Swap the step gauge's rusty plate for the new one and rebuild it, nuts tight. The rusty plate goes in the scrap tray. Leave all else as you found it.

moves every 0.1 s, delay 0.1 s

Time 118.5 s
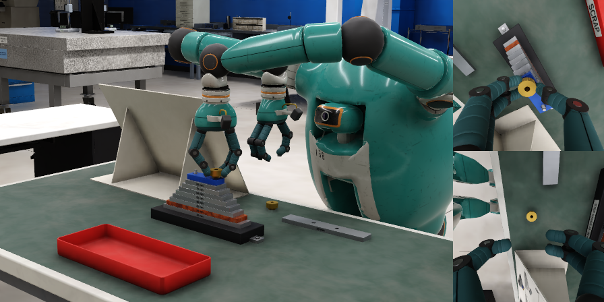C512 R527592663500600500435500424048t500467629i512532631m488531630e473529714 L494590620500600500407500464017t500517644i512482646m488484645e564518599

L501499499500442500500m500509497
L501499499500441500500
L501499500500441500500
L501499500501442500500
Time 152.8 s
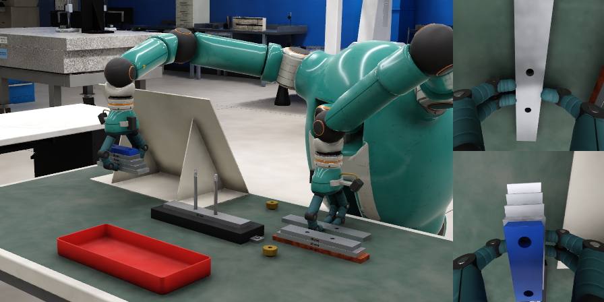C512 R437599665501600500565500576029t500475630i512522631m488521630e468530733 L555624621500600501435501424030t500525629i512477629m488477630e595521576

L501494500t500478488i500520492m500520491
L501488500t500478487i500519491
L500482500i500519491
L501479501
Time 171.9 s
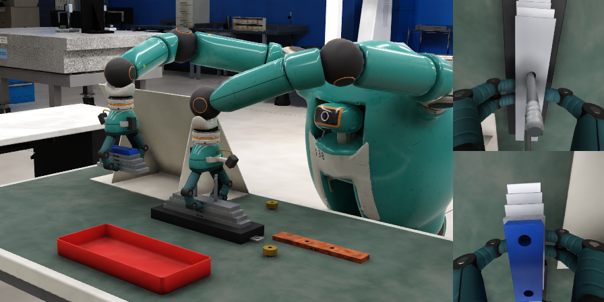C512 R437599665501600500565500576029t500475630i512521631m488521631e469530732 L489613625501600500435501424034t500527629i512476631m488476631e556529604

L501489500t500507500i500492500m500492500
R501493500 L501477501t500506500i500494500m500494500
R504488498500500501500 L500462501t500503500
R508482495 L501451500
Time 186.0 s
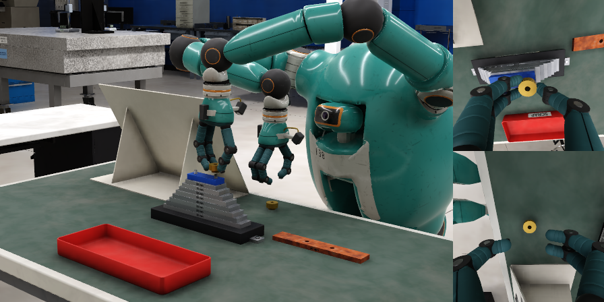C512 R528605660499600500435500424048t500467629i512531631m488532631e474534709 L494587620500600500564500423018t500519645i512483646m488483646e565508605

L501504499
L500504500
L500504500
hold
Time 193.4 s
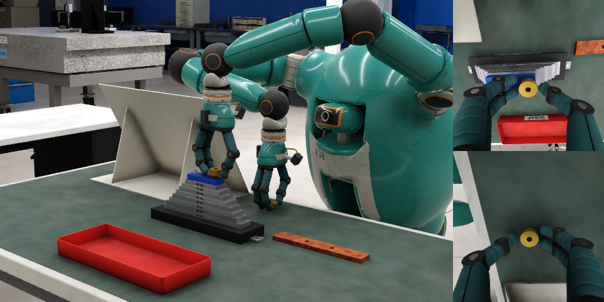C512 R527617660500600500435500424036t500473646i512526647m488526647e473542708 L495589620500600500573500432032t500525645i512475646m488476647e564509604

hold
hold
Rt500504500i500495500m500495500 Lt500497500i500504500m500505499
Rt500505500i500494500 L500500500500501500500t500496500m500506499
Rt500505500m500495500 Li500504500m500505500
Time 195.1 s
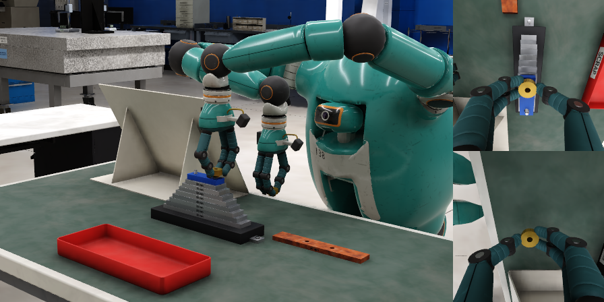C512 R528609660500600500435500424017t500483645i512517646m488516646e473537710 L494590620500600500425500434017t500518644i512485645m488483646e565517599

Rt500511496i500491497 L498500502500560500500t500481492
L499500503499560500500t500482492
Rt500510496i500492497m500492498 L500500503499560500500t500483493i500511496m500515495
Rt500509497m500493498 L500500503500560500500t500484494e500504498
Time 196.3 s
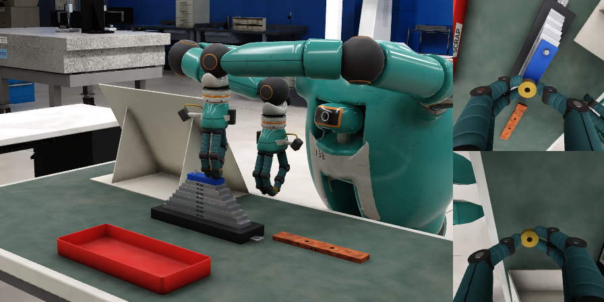C512 R527609660500600500435500424018t500482645i512517646m488517646e473537710 L494590621500600500539500592018t500518645i512484646m488482646e564528595

L501500499499559500500
Rt500508497m500494498 L501500499500560500500
Rt500507497i500494498 L500500499500556500500
Rt500507498m500495499 L500500499500535500500
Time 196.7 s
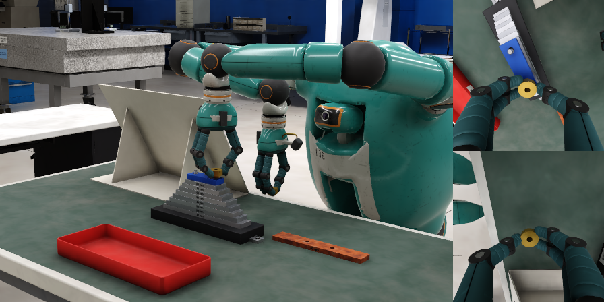C512 R527609660500600500435500424018t500482645i512517646m488517646e473537710 L495590621500600500596500526018t500518645i512484646m488482646e564530594

Rt500506498i500495498 L500500499500512500500t500489496i500506498m500510497
hold
Lt500490496
R500498500t500506498m500496498 Lt500492497i500504498m500507497
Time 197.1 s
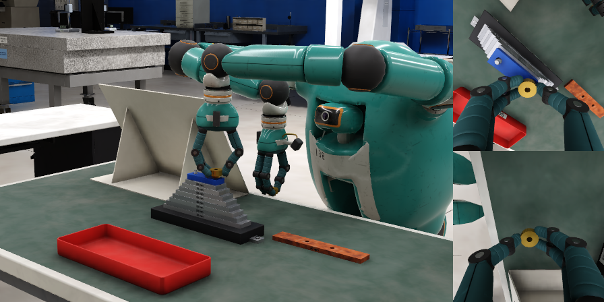C512 R527609660500600500435500424018t500482645i512517646m488517647e473537710 L495590621500600500600500495018t500518645i512484646m488482646e565531594

R500491501500499500500t500505498 Lt500497499i500502499m500503499
R499482502i500496499 L500500500500497500500t500501500i500499500m500499500
R499470504500498500500t500506498i500495499 L500500500500487500500t500502500i500498500m500498500
R499463505500497500500t500509497i500494498m500494498e501475510 L500500500500474500500t500503500i500497500m500497500
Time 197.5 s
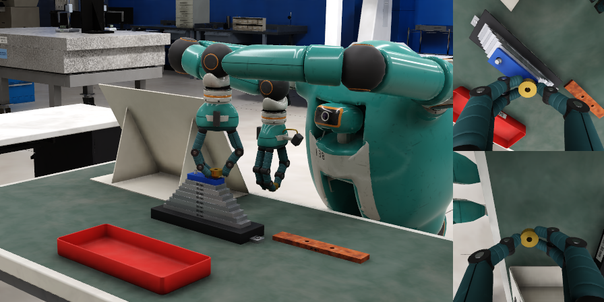C512 R527605660500600500436500423018t500481645i512517646m488517646e473535711 L495590621500600500600500497020t500520645i512483646m488481646e564531594

R499467505501497500500t500510496i500492497m500493498e501477509 L500500500500459500500t500504500i500496500m500496500
R500476504501498500500 L500500501500447500500t500504500i500495500m500496500e500493502
R500488502t500509497 L500501501501442500500i500495501m500497500
Rt500508497i500493498 L499499501501441500500
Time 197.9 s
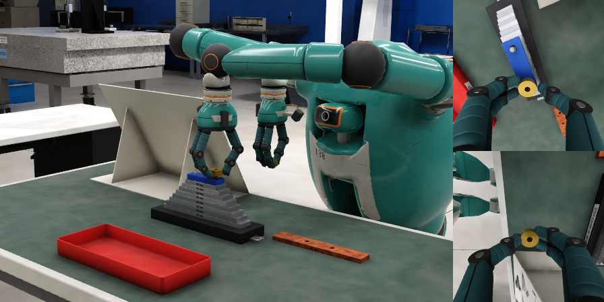C512 R527591662500600500439500421018t500482645i512517646m488517646e474526714 L495590621500600500585500552028t500524645i512479646m488477646e564529594

L499500501501441500500
L499500500500440500500e500492503
L499500500500440500500
L499500500500441500500
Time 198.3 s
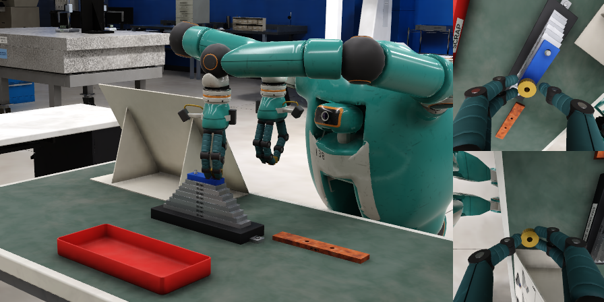C512 R527590663500600500439500421018t500482645i512517646m488517646e474525714 L494590621500600500512500599032t500525645i512476647m488476646e564527595

Rm500494498 L500501500501441500500
L499500500501440500500
L499499499500440500500e500490504
Rt500507498 L500499499500440500500
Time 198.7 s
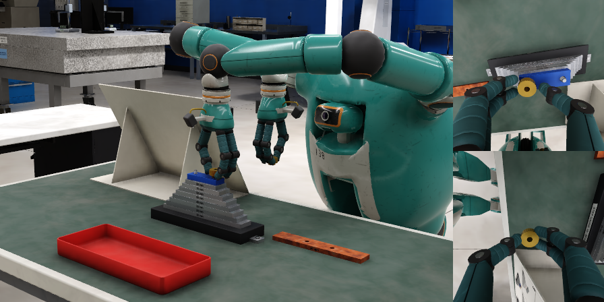C512 R527590663500600500439500421018t500482645i512517646m488517646e474525714 L494590621500600501430500571032t500525645i512476647m488476646e564525596

L500500499500441500500
L500500499500441500500
L500500500500440500500
Ri500494498m500495499 L500500500501440500500e502489504
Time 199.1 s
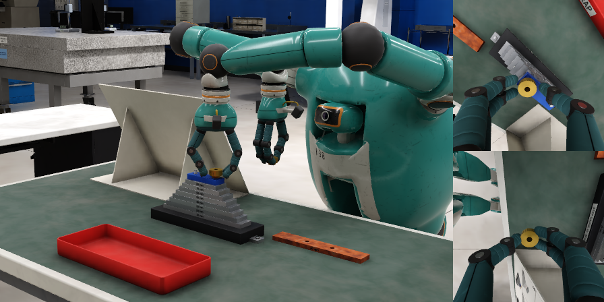C512 R527590663500600500439500421018t500482645i512517646m488517646e474525714 L494590620500600500401500490032t500525645i512476647m488476646e564521598

Rt500507498i500495498 L500500500501441500500
Rt500506498 L500499499500441500500
Rm500496499 L501500499500441500500
Rt500505498i500496499 L501500500501440500500
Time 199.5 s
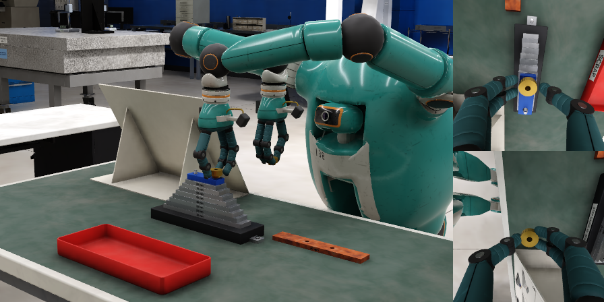C512 R527590663500600500439500421018t500482645i512517646m488517646e474525714 L494590620500600500446500416032t500525645i512476647m488476646e564517600

L501500500501440500500
Rm500497499 L501500500500441500500
Rt500504499 L501500501500441500500e499485511
Rt500505499 L500500501500444500500
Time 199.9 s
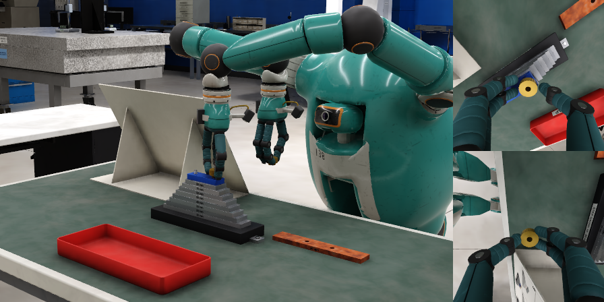C512 R527590663500600500439500421019t500482645i512517646m488517647e474525714 L494590620500600500532500405032t500525645i512476647m488476646e564513602

L500499500500465500500
hold
Rt500504498i500496499 L500500500
Rt500503499i500497499m500498499
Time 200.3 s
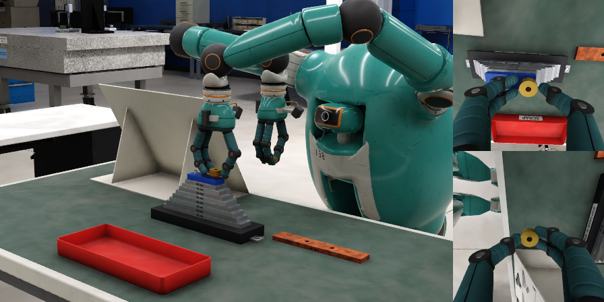C512 R527590663500600500439500421019t500482646i512517647m488517647e474525714 L494590620500600500576500435032t500525645i512476647m488476646e564509605

Rt500502499i500498499 Lt500496500i500504500m500504500
Rt500503499 Li500505500m500505500
Rt500504498i500496499m500497499 Lt500496500i500505500
Rt500506498i500495499m500496499 L500500500500501500500i500501500m500501500
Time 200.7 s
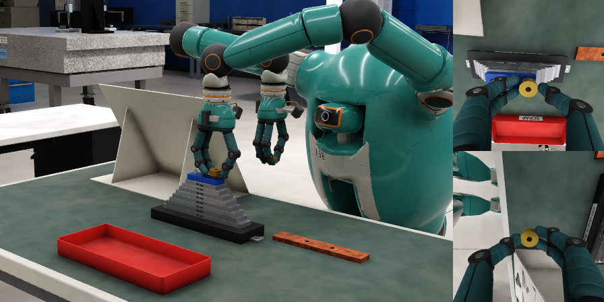C512 R527590663500600500439500421019t500481645i512517646m488517646e474525714 L494590620500600500576500435027t500522645i512479647m488479647e564509605

Rt500507497i500494498m500495498 L500500500500503500500t500491497i500507498m500506498
Rt500508497i500493498m500494498 L500500500500512500500t500481492i500515495m500515495
L500500500500525500500t500472486i500521491m500521491
Rm500494498 L499500500500541500500t500478490i500515494m500517494
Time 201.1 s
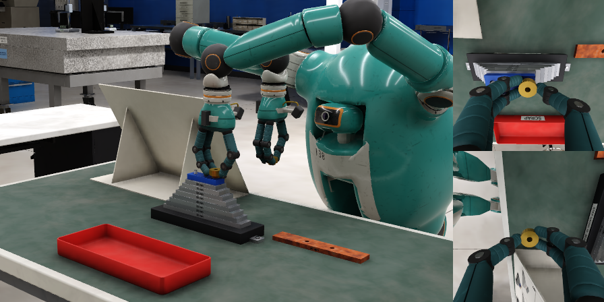C512 R527590663500600500439500421018t500482645i512517646m488517646e474525714 L495590620500600500570500429018t500519644i512484646m488482646e564509605

Rt500508497 L499499500500553500500
L499499500500558500500t500480491m500516494
L499499500499559500500i500513495m500515494
L498499501499560500500t500481492i500512495
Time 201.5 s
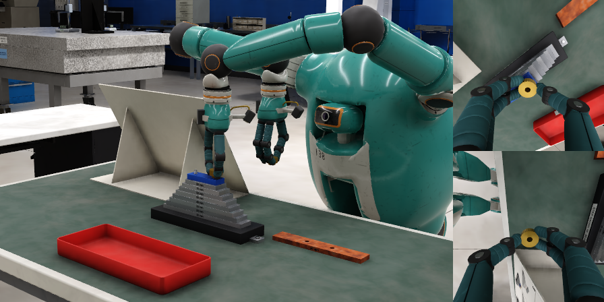C512 R527590663500600500439500421018t500482645i512517647m488517646e474525714 L494590620500600500505500400017t500518644i512485645m488483646e565514601

L498499501500560500500i500512496m500514495
L499499501500560500500t500482493
L499500501499559501500
L499500502499559500500t500483493m500514495
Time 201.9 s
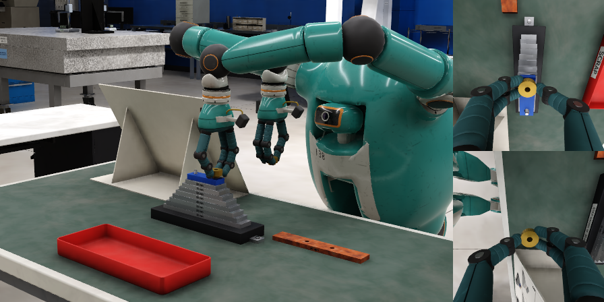C512 R527590662500600500439500421018t500482645i512517647m488517646e474525714 L494590620500600500425501434017t500518644i512484646m488483646e564519598

L499500502500560500500t500485494i500511496m500513496e498506499
L499500502500560500500t500486494i500510496m500511496
L500500502500560500500t500487495i500509497
L500500502499560500500t500488495i500508497m500511496
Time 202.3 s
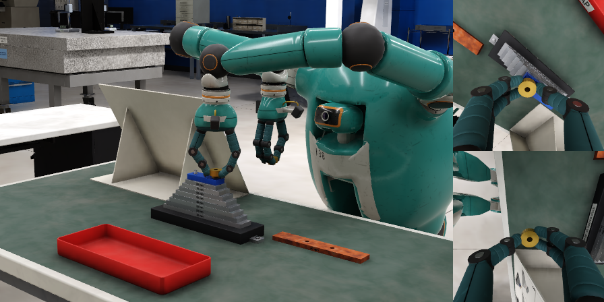C512 R527590662500600500439500421018t500482645i512517647m488517646e474525714 L494590620500600500402500518017t500518645i512484646m488482646e564522597

L500500502499559500500m500510496
L501500501500559500500t500489496m500510497
L501500501500560500500
L501500501500560500500t500488496
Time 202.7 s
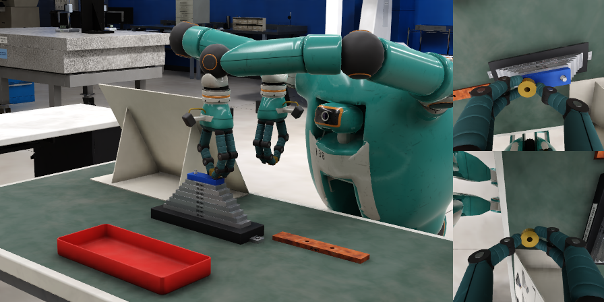C512 R527590663500600500439500421018t500482645i512517647m488517646e474525714 L494590621500600500452500588018t500518645i512484646m488482646e564525596

L501500501500560500500e501503498
L501500500500560500500
L501500500499560500500
L501500500499559500500t500490496i500507498m500510497
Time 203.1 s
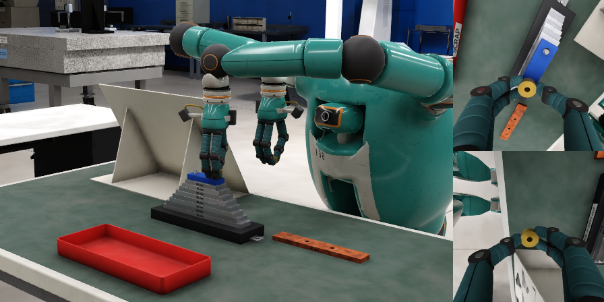C512 R527590663500600500439500421018t500482645i512517647m488517646e474525714 L494590621500600500540500592018t500518645i512484646m488482646e564528595

L500500499500559500500t500491497m500509497
L500500499500560500500i500506498
L500500499499556500500t500492497m500508497
L500500500500535500500i500505498
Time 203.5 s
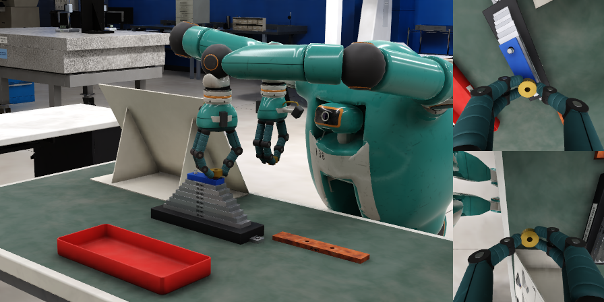C512 R527590663500600500439500421018t500482645i512517647m488517646e474525714 L495590621500600500596500526018t500518645i512484646m488482646e565531594

L500500500t500492497m500507498
L500500500500502500500
hold
Lt500494498i500504499m500506498
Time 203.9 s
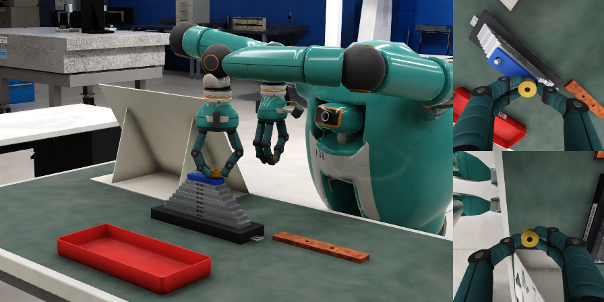C512 R527590663500600500439500421018t500482645i512517647m488517646e474525714 L495590621500600500600500495018t500518645i512484646m488482646e565532593

L500500500500499500500t500498499i500501499m500502499
Ri500492497 L500500500500497500500t500501500i500499500m500499500
L500500500500487500500t500502500i500498500m500498500
L500500500500475500500t500503500i500497500m500497500e500495501
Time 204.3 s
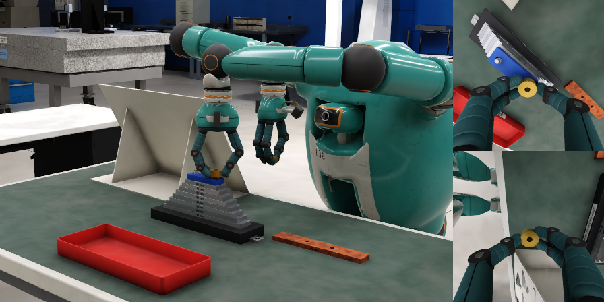C512 R527590663500600500439500421018t500482645i512517646m488517646e474525714 L495590621500600500600500500021t500520645i512483646m488481646e564532594

L500500501500459500500t500504500i500496500m500496500
L500500501501447500500t500504500i500495500
L499500500501442500500t500503500i500496500m500497500
Rm500493498 L499500500500440500500t500502500
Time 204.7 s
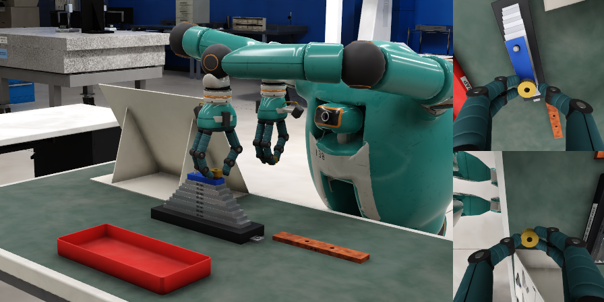C512 R527590663500600500439500421018t500482645i512517646m488517646e474525714 L495590621500600500579500561029t500524645i512478646m488477646e564530594

L499500501500440500500i500498500e500492503
L500500501501440500500
L500499500501441500500
L499500499500441500500
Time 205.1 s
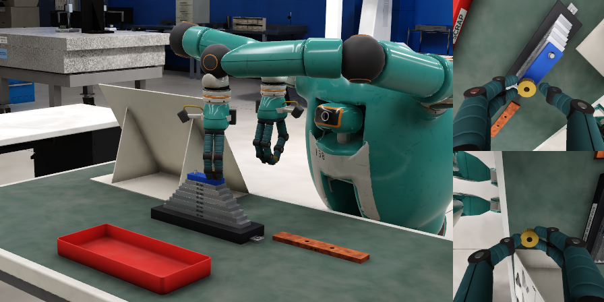C512 R527590663500600500439500421018t500482645i512517646m488517646e474525714 L494590621500600500501500600032t500525645i512476646m488476646e564527595

L499500499500440500500
L499500500500440500500e501492503
L499500500500441500500
L499500500500441500500
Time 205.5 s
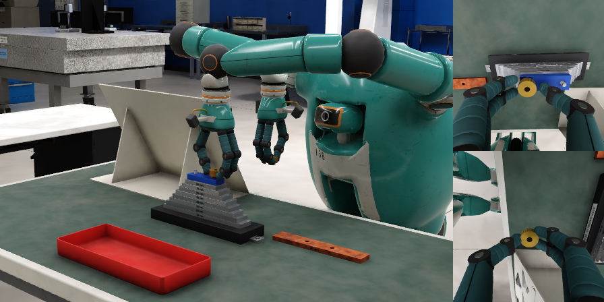C512 R527590663500600500439500421018t500482645i512517646m488517646e474525714 L494590621500600500422500563033t500525645i512476646m488476646e564525596

L500501499501440500500e501491503
L500499499501440501500
L501499499500441500500
L501500499500441500500
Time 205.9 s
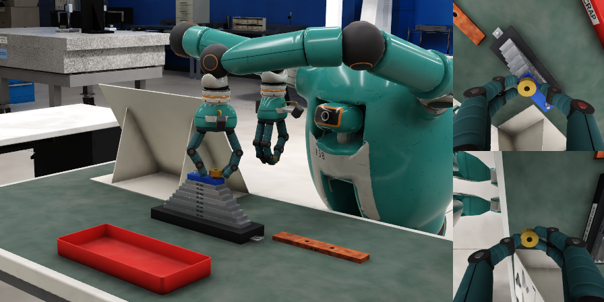C512 R527590663500600500439500421018t500482645i512517646m488517646e474525714 L494590620500600500402500479033t500525645i512476646m488476646e564521597

L500500500500440500500
L500500500501440500500
L501500500501441500500e501489505
L501500499501440500500
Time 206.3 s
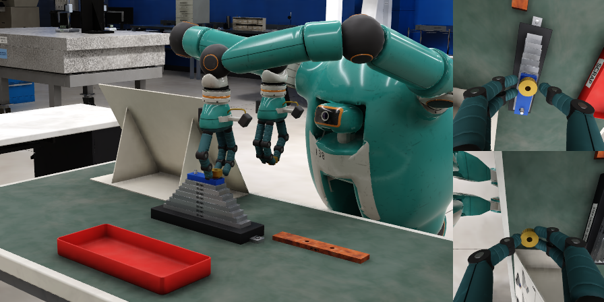C512 R527590663500600500439500421018t500482645i512517646m488517646e474525714 L494590620500600500456500410033t500525645i512476646m488476646e564517599

L501500500500440500500
L501500500500441500500
L501500501501441500500
L500499501501445500500
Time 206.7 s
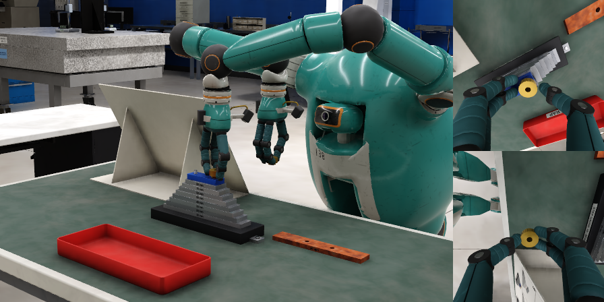C512 R527590663500600500439500421018t500482645i512517646m488517646e474525714 L494590620500600500543500410033t500525645i512476646m488476646e564513602

L500500500500465500500
hold
L501500500500498500500
hold
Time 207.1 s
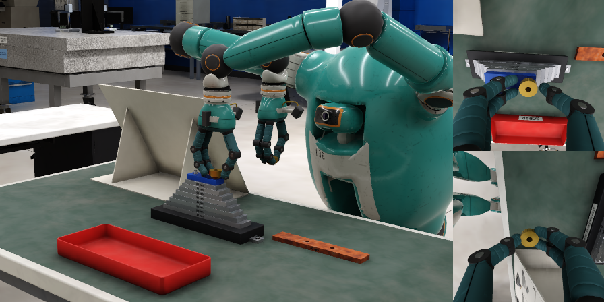C512 R527590663500600500439500421018t500482645i512517646m488517646e474525714 L494590620500600500576500435033t500525645i512476646m488476646e564510604

L500500500
Lt500496500i500503500m500504500
L500500500500501500500i500504500m500505500
L500500500t500495500
L500500500500501500500t500496500i500504500m500505500
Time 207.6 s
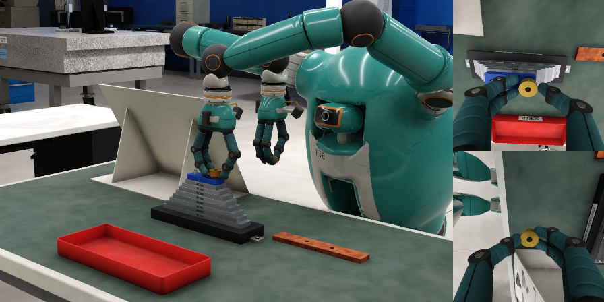C512 R527590663500600500439500421018t500482645i512517646m488517646e474525714 L494590620500600500576500435028t500523645i512478646m488478646e564510604

L500500500500503500500t500499500i500501500m500501500
L500500500500513500500t500492497i500505498m500506498
L500500500500525500500t500483493i500512496m500513495
L499500500500540500500t500476488i500518493m500518492e500505497
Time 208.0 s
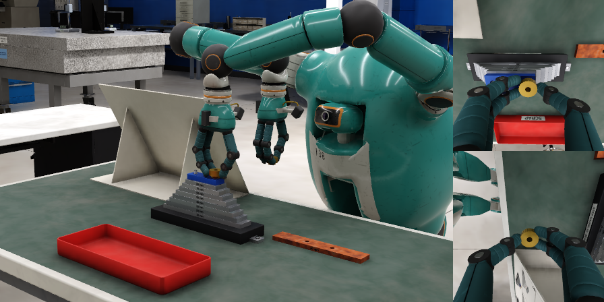C512 R527590663500600500439500421018t500482645i512517646m488517646e474525714 L495590620500600500570500428021t500520645i512481646m488482646e565511603

L499500500500552500500i500515494m500518492
L498500500499558500500t500477490i500514495m500518493
L498499500499560500500t500478490
L498499501500560500500
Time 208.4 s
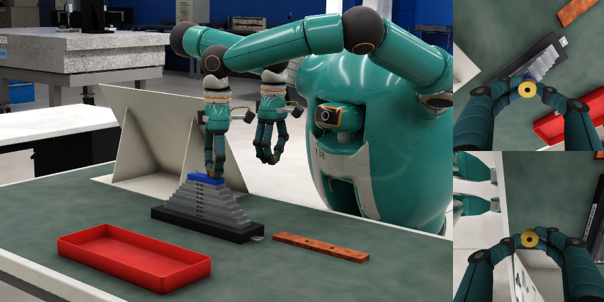C512 R527590663500600500439500421018t500482645i512517646m488517646e474525714 L494590620500600500505500400017t500517644i512485645m488483645e565514601

L498499501500560500500
L499499501499560500500
L499500502499559501500t500480491i500513495m500517494
L499500502500559500500
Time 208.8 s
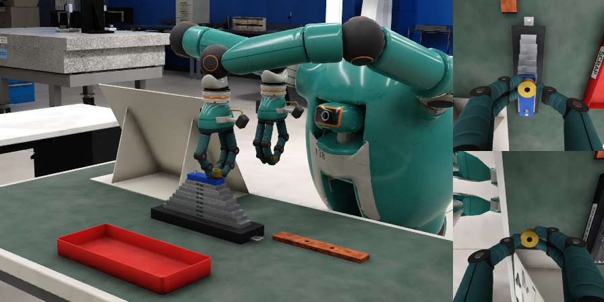C512 R527590662500600500439500421018t500482645i512517646m488517646e474525714 L494590620501600500425500434017t500517644i512484645m488483646e564519598

L499499502500560500500t500481492i500512496m500516495
L500500502499560500500t500482492e500505498
L500500502499560501500
L500500502500560500500t500483493i500511496m500515494
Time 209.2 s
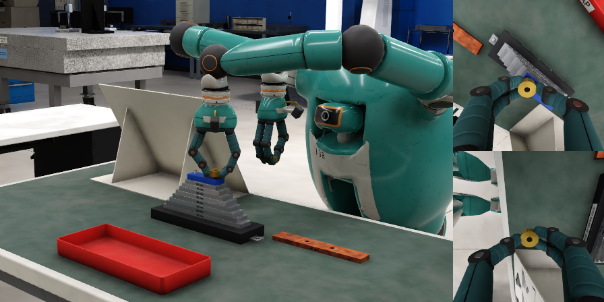C512 R527590662500600500439500421018t500482645i512517646m488517646e474525714 L494590620500600500402500517017t500517644i512484645m488482646e564522597

L501500502500560500500t500485494i500510496m500514495
L501500501500560500500
L501500501500560500500t500486495i500509497m500513496
L501500501500560500500m500512496
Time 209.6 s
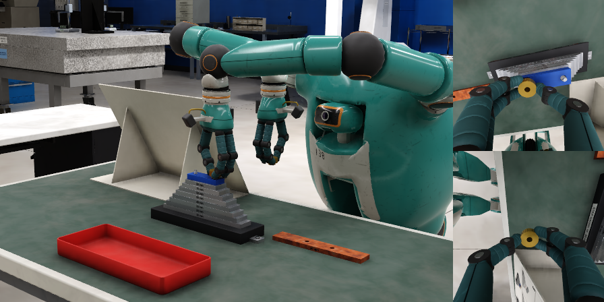C512 R527590662500600500439500421018t500482645i512517646m488517646e474525714 L494590621500600500453500588017t500518645i512484645m488482646e564526596

L501500501499559500500t500487495i500508497e501503498
L501500500499559500500
L501500500500560500500t500489495i500507497m500511496
L501500500500560500500t500489496i500506498m500510497
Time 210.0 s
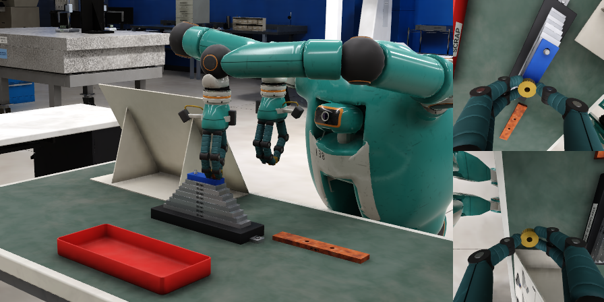C512 R527591663500600500439500421018t500482645i512517646m488517646e474525714 L494590621500600500539500592017t500518645i512484645m488482646e564528595

L501500499500559500500t500490496
L500500499500560500500t500489496
L500500499499556500500e500502500
L500500499499535500500
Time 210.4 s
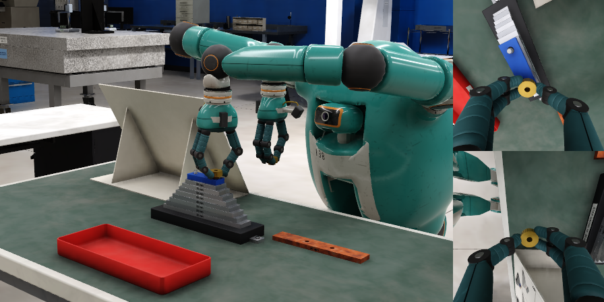C512 R527590663500600500439500421018t500482645i512517646m488517646e474525714 L495590621500600500596500526018t500518645i512484645m488482646e564531594

L500500500500512500500
hold
hold
Lt500492497i500505498m500508497
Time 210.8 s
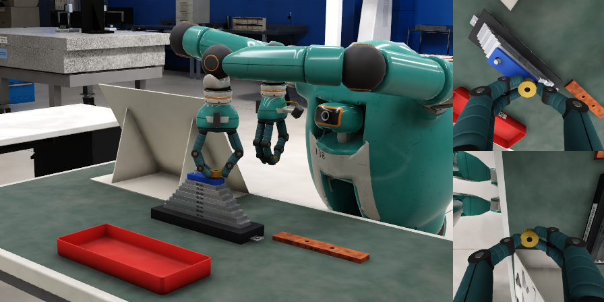C512 R527590663500600500439500421018t500482645i512517646m488517646e474525714 L495590621500600500600500496018t500518645i512484645m488482646e565531594

L500500500500497500500t500497499i500502499m500503499
L500500500500487500500t500501500i500499500m500499500
L500500500500475500500t500502500i500498500m500498500
L500500500500459500500t500503500i500496500m500497500
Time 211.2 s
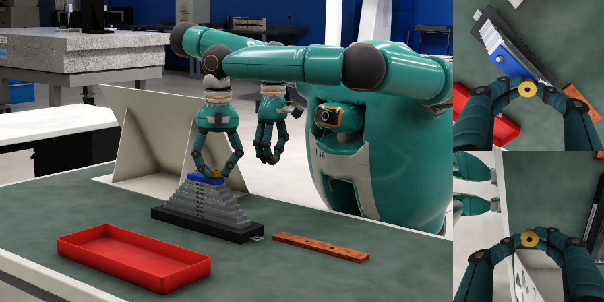C512 R527590663500600500439500421018t500482645i512517646m488517646e474525714 L495590621500600500600500510020t500519645i512483645m488481647e565531594

L499500501501447500500t500504500i500496500m500496500
L499500501501442500500t500504500i500494501m500496500
L500500501501441500500t500503500i500496501e500492502
L500500500500440500500t500502500
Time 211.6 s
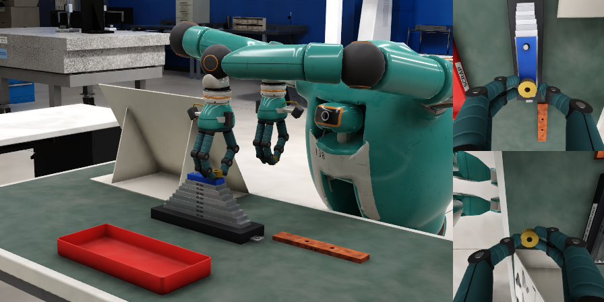C512 R527590663500600500439500421018t500482645i512517646m488517646e474525714 L494590621500600500563500577029t500524645i512478646m488477647e564530594

L499499500500440500500m500499500
L499500500501440500500
L499500500501440500500i500499500
L499500500500441500500
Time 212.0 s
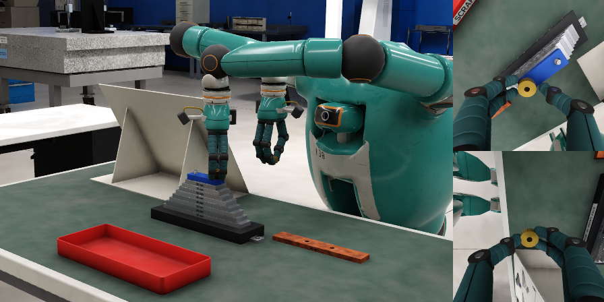C512 R527590663500600500439500421018t500482645i512517646m488517646e474525714 L494590621500600500478500598032t500525645i512476646m488476647e564527595

L499500500500441500500e500491503
L500500500500440500500
L500500499500440500500
L500499499501441500500
